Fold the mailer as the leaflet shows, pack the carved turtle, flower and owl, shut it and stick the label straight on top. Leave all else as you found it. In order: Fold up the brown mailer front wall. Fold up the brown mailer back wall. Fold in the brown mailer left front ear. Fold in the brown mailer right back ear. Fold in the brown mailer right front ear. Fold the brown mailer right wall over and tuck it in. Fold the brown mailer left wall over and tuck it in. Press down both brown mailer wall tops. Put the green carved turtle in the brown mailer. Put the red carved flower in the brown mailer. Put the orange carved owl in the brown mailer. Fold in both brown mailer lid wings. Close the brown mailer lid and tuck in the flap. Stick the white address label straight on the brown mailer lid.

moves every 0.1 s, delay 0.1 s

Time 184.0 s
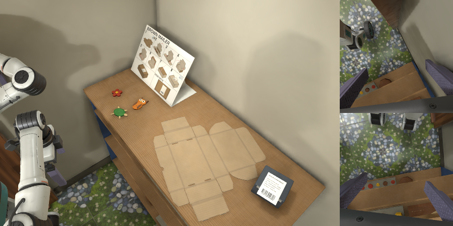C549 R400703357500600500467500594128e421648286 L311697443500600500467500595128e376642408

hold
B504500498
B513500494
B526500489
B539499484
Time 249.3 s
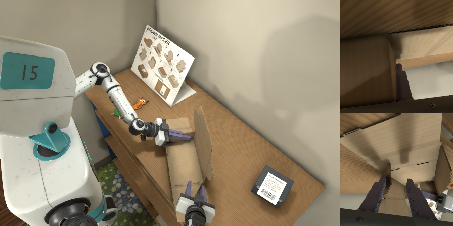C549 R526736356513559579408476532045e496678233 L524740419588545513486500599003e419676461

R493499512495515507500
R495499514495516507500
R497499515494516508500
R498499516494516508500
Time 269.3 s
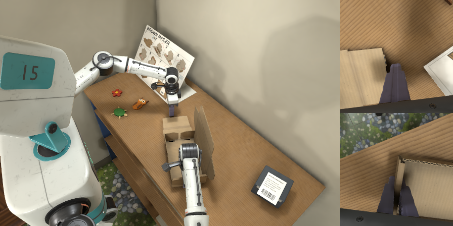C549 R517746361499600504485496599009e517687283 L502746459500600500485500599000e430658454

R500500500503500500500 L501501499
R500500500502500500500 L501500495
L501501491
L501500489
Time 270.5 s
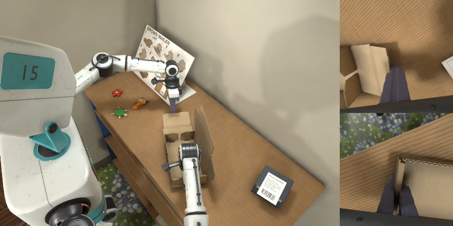C549 R517746361500600501485500599009e518687286 L504735448504595469486531594000e428660456

L504470475491500499520
L503476477495500500500
L502484481498500500540
L502490483
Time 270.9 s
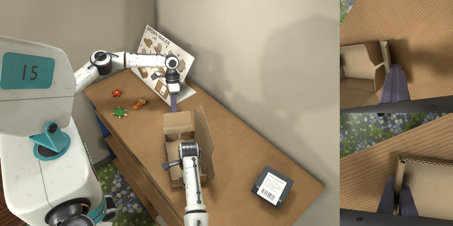C549 R517746361500600501485499599009e518687286 L506724438506591458486542590000e427656456

L502494482500500500540
L502497481500500500536
L502499480499500500526
L502500480
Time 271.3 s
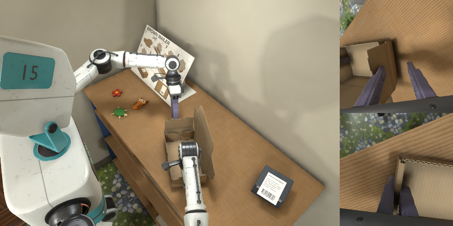C549 R517746361500600501484500599009e518687286 L507721430506591459486542590064e428655455

L503501479500501500500e503496496
L503506477501501500500e505496495
L503513475503500500494e507498494
L502518479509500501500
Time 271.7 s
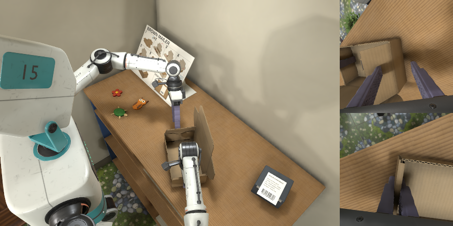C549 R517746361500600501484499599009e518687285 L508723421506591460487541590065e430654454

L502517484513501502500
L501511491510501501500
hold
hold
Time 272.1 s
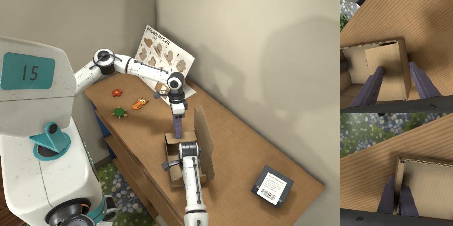C549 R517746361501600500485500599009e518687286 L509729415504596473486527595059e434651450

hold
L500501500
hold
hold
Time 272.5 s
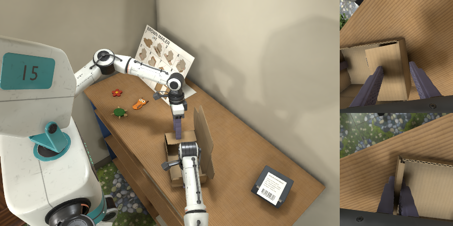C549 R517746361501600501485500599009e518687286 L509729415504596473486528595059e434652450

L500509498508499502492
L499516496516499503487
R500500500 L500519496519500502500
L500520499517500502477
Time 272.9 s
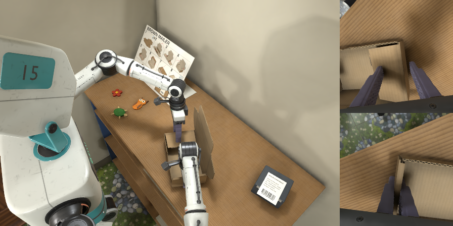C549 R517746361501600501485499599009e518687286 L509734414501600490485510598059e439649444

L500520503511500501500e512498485
L499520506504500501473e504502495
L498517507e500507502
L498514506
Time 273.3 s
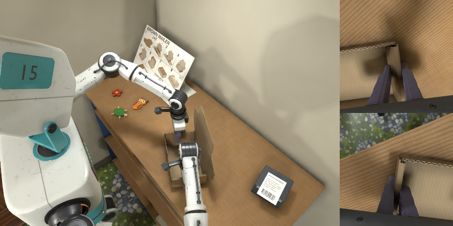C549 R517746361501600500485500599009e518687286 L509739416500600500485500599022e442649441

L498515507
L498515506501500501490
hold
hold
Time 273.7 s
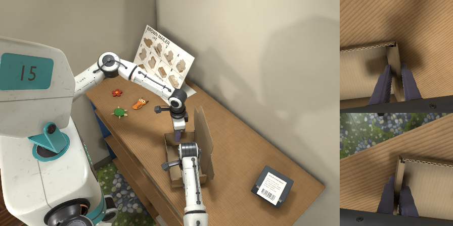C549 R517746361501600501485500599009e517687286 L509739416501600498485502599020e441649442

hold
L500508502502501501516
L501502499
L501500499
L501501499
L500503500
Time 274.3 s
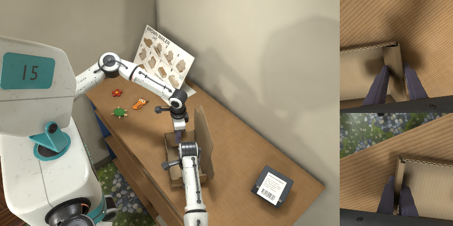C549 R517746361500600501485499599009e518687286 L509739416500600499486501599037e442649441

L500508500
L500510500
L500510501500500500477
L500505504
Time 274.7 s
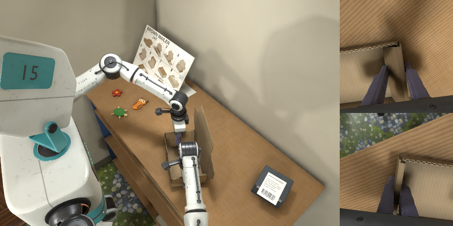C549 R517746361500600500485500599009e518687286 L509742416500600500486500599037e442651440

L500500507
hold
R500500499499500500500 L500499502
hold
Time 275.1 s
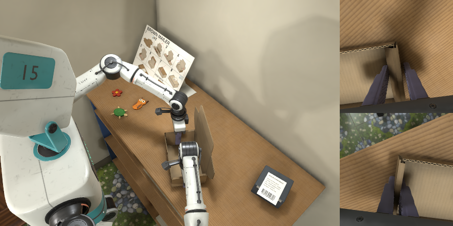C549 R517746362500600501485499599009e518687286 L509742417500600499486501599023e442651442

L499501501502501500490
L500501501502501500491
L500501500501500500493
hold
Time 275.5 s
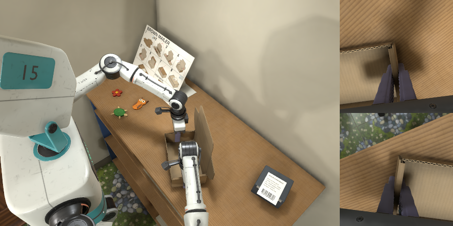C549 R517746361500600500485500599009e518687286 L509742418500600500486500599009e442651442

hold
L500501498500501500496
L500502498
L500507499
L500513499
L500519499e503507498
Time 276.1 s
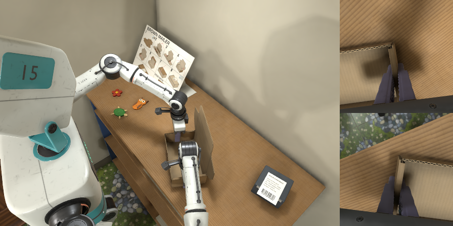C549 R517746361501600500485500599009e518686286 L509742418500600500486500599009e442652441

L500524499
L499524499
L499523500
hold
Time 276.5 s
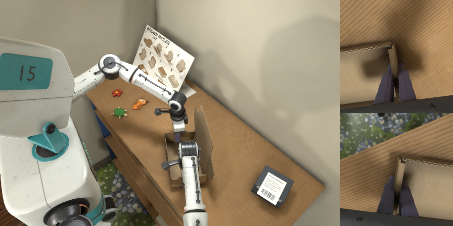C549 R517746361500600500486500599009e518687286 L509743418502600500486500599009e442651441

hold
hold
L498511499
R502500503500499501500 L498502501499500502500
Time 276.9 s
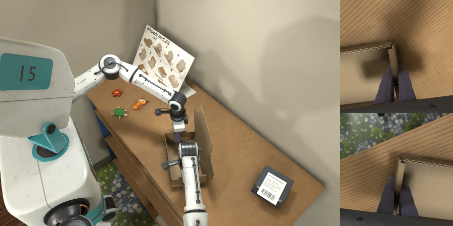C549 R517746361500600500486500599009e518687286 L509743418502600501486500599009e442651441

R506500512500496501500 L496500509499496502500
R509499522500492501500 L493500518500493502500
R511500527500491500500 L492500522500492501500
R511500528500491499500 L492501522500491500500e490495510
